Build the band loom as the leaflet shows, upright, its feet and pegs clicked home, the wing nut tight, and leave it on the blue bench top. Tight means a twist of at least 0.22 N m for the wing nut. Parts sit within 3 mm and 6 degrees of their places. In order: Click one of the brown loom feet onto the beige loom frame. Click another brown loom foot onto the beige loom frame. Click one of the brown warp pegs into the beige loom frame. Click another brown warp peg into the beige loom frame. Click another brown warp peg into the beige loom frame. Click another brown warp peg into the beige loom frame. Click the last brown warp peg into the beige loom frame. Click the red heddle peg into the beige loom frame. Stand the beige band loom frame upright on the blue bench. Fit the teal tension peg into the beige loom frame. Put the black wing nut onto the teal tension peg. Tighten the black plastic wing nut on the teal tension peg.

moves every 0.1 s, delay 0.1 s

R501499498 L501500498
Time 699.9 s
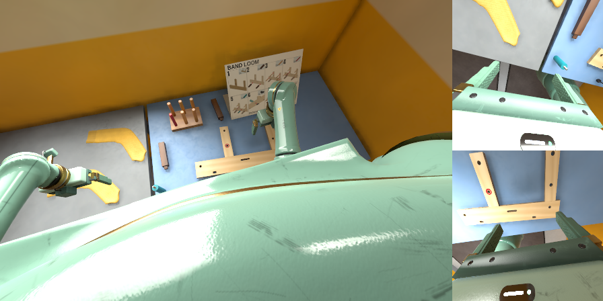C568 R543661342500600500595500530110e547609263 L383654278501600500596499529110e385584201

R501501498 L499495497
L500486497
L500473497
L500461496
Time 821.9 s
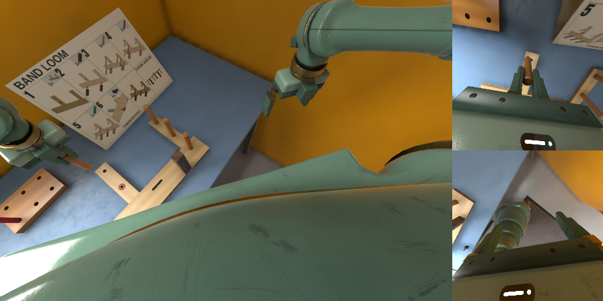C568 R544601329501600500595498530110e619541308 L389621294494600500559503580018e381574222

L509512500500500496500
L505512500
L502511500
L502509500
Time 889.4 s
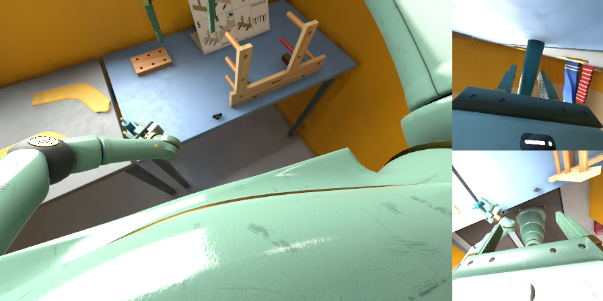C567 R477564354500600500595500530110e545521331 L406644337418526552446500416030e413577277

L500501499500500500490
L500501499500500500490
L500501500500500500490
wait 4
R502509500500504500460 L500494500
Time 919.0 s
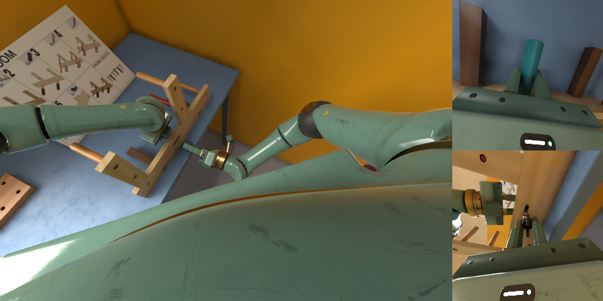C568 R464644320409500542521587545020e563590308 L440647330481595524541485590026e405558278

hold
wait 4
R503500499
hold
R503501500
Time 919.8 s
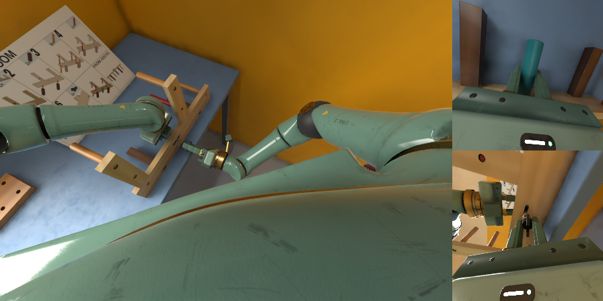C568 R463644320409500542521587545020e563590308 L440647330481595524541485590026e405558278

hold
hold
R497498501502500500500
R494495503502501500500
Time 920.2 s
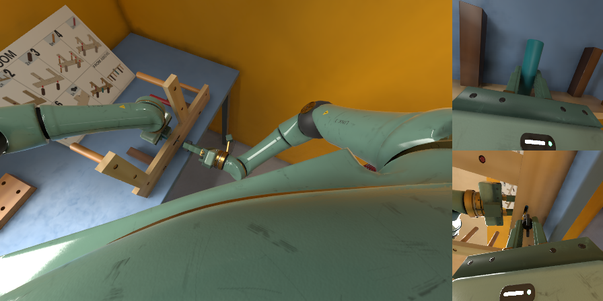C568 R464644320409500542521587545020e563590308 L440647330481595524541485590026e405558278

R493495504502501500500
R494497503
R495499503
R496500502
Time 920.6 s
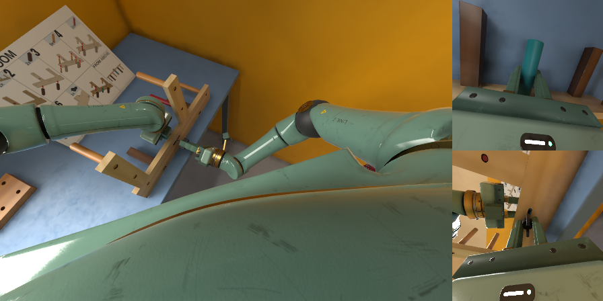C568 R460642322410499543521586547020e560590308 L440647330481595524541485590026e405558278

R497500502
R497500502
R497501502
R497501501
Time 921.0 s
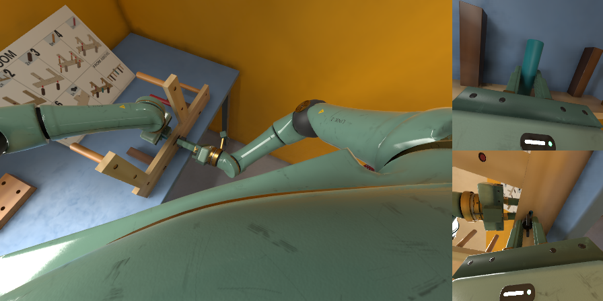C568 R458642323410499543521586547020e559589308 L440647330481595524541485590026e405558278

hold
R500500500
hold
hold
R500500501478500511500
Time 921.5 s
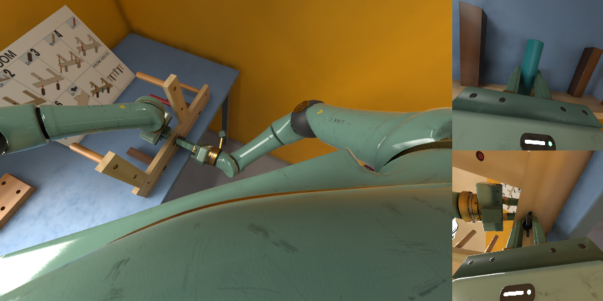C568 R457642323410499543521586547020e558590308 L440647330481595524541485590026e405558278

R500501501455501521500
R500501500445501526500
R500501500445501526500e492505494
R500501500445500527500
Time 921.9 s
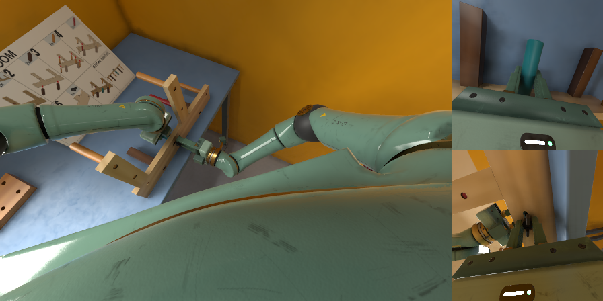C568 R457642323410499543493599488020e560592306 L440647330481595524541486590026e405558278

R499500500444500527500
R499500499444500527500
R499500499444501527500
R499500499444501527500 L504501498
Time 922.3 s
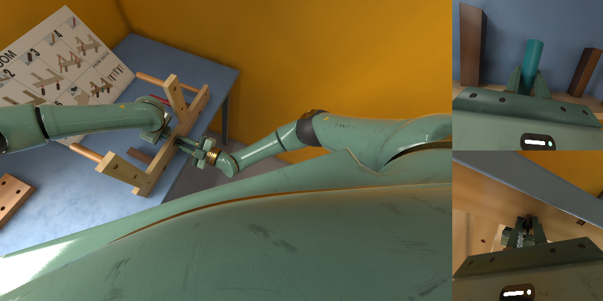C568 R457643323410499543463552423020e562594304 L440647330481595524542486590026e405558278

R499499499444500526500e489503496
R499499499444500527500
R499499499444501527500
R499499499444500527500
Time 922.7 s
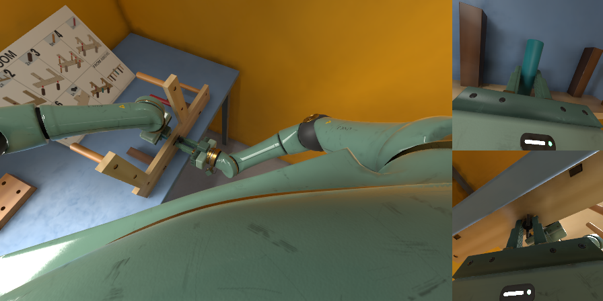C568 R457643323410499543462455419020e564596301 L440647330481595524542486590026e405558278

R499498499444500526500
R499498500444500526500e489501499
R499498500448500525500
R499499500467500516500
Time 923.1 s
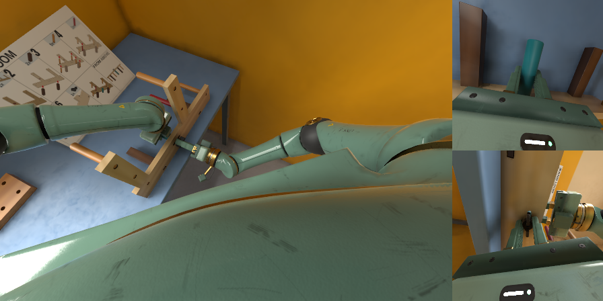C568 R457643323410499543491403479020e565597300 L440647330481595524541486590026e405558278

R500499500487500507500
R502499499
R503499498
R503499498
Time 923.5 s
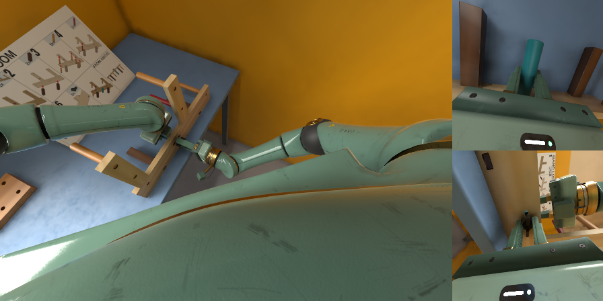C568 R457643323410499543497401491020e566597299 L440647330481595524541486590026e405558278

hold
hold
R502500500
R501500501500500501534
hold
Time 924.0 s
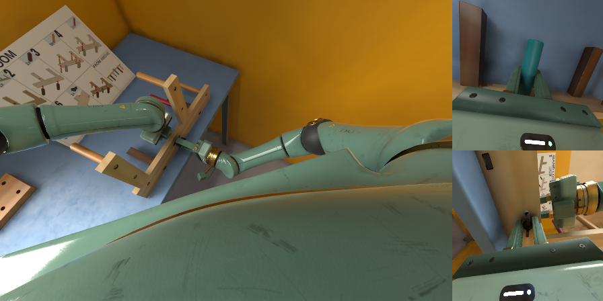C568 R457643323410499543497400491025e566597300 L440647330481595524541485590026e405558278

R501500501
hold
R502501499504500498500
R502501499523500489500
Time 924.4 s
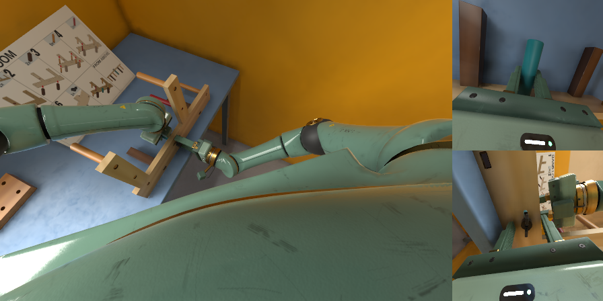C568 R457642323410498543497401490054e566597299 L440648330481595524541485590026e405558278

R502501500543500480500
R502501500553500475500e484497504
R502501499556500474500
R501500499556500475500
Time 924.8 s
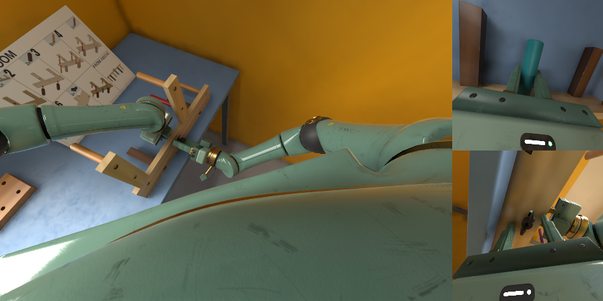C568 R457643323410499543470429436054e565596300 L440648330481595524541485590026e405558278

R501501499556500475500
R502501499555500474500e484496506
R502501499555500474500
R501500500556500474500
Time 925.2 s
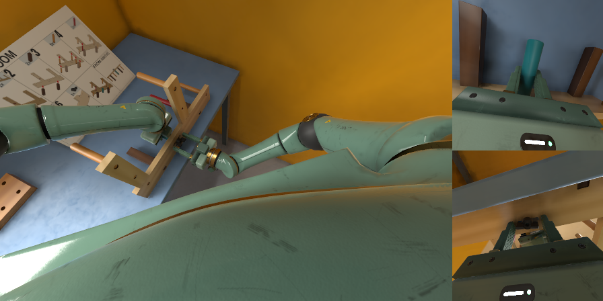C568 R457643323410499543457522412054e563594303 L440648330481595524541485590026e405558278

R501501499556500474500
R502500499555500474500
R502501500555500474500
R502501500556500474500e481494506
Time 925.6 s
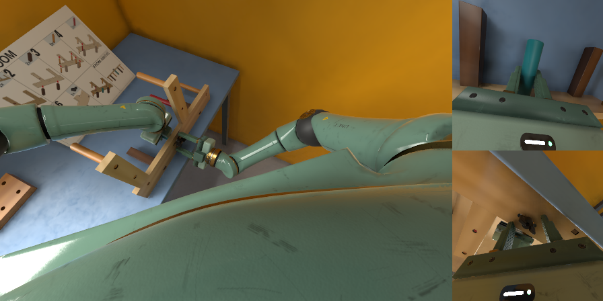C568 R457642323410499544476584452054e562593304 L440648330481595524541485590026e405558278

R502501499552499475460
R501500499533500484460
R501500499512500494460
R502501499502500500479
